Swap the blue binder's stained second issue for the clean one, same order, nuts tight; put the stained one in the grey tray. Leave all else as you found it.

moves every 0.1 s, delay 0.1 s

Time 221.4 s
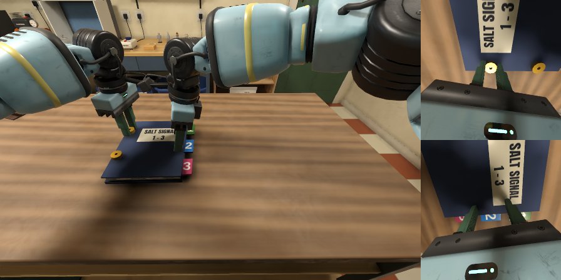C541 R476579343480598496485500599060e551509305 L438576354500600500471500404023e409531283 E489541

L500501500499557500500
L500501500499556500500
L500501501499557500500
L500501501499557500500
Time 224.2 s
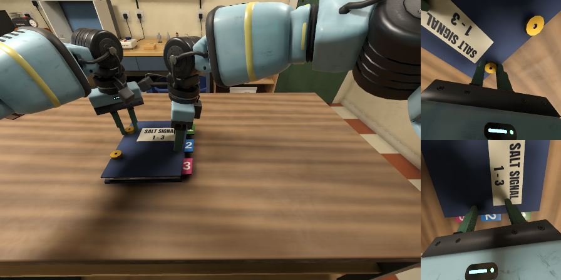C541 R476579342480598497485500599060e551508305 L438576354500600500409500458024e409531283 E489541

L500501501499553500500
L500501500499534500500
hold
L500500500500502500500
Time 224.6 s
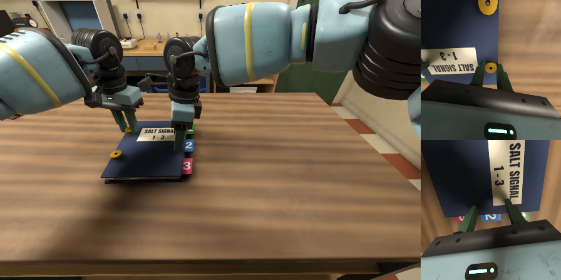C541 R476579342480598497485500599060e551508305 L438576354500600500403500526024e409532283 E489541

hold
L500500501500500500514
R500499500
R500494500
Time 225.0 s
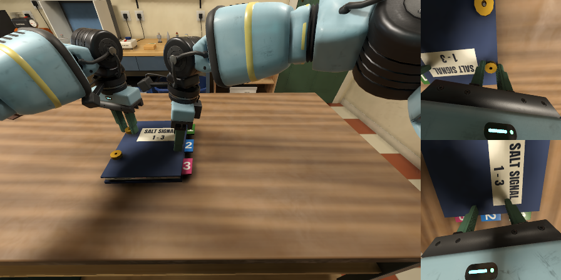C541 R476579342480598496485500599060e551508305 L438576354500600500404500528032e409532283 E489541

R501486500 L500496500
R503479500501499499500 L500490499500499500500
R510476498501496497500 L497482497500496500500
R516475496501493495510 L492476495500491500500
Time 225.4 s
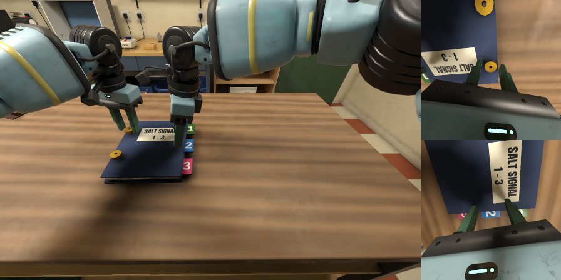C541 R477572342481598497484500599060e552505303 L438573353500600500404500527038e409530283 E489541

R524475495501491493500e513490497 L484472490500482500500
R530476494502489491500e519494499 L477471485500474500532
R531478494503489491500e520498501 L473472482500470500500
R528480494503490492500e517498500 L474475482500470500500
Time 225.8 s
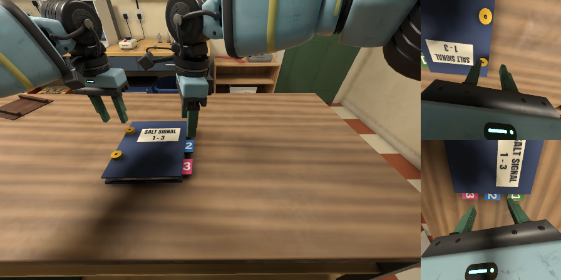C541 R486563341490599497472500596070e557502302 L432563350500600500400500503047e404526280 E489541

R521485497502492494500e512497498 L480481486500476500500
R513490498501495496500e506498499 L487488491500484500500
R506495499e502499500 L493494496
R502499500500499499500 L498498499500498500500
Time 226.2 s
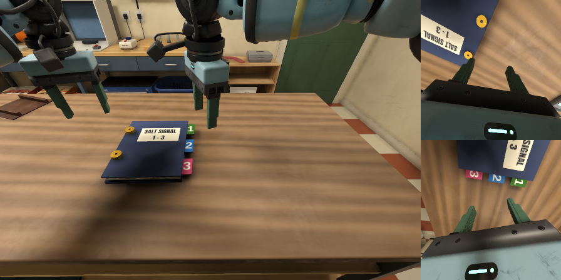C541 R495556339499600500460500592070e563501302 L423554343500600500405500468070e396522275 E489541

hold
hold
hold
hold
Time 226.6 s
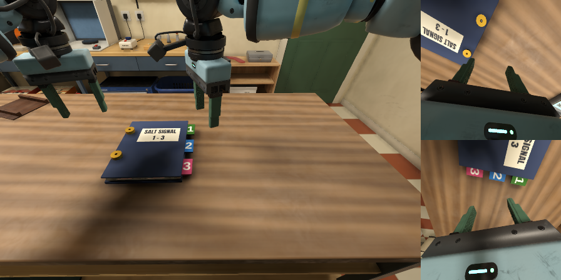C541 R496556339500600500459500591070e563501301 L422554343500600500406500466070e395521274 E489541

hold
hold
hold
hold
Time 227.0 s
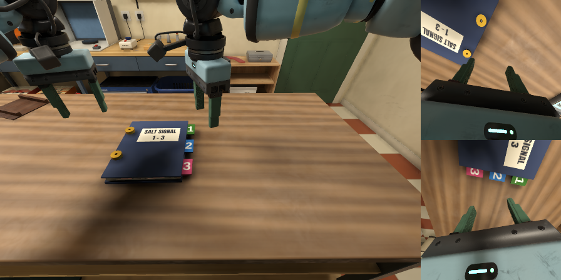C541 R496556339500600500459500591070e563501301 L422554343500600500406500466070e395521274 E489541

hold
hold
hold
hold
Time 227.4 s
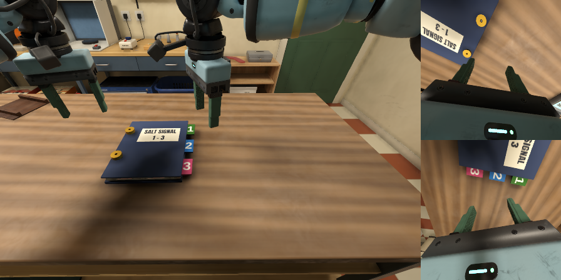C541 R496556339500600500459500591070e563501301 L422554343500600500406500466070e395521274 E489541

done
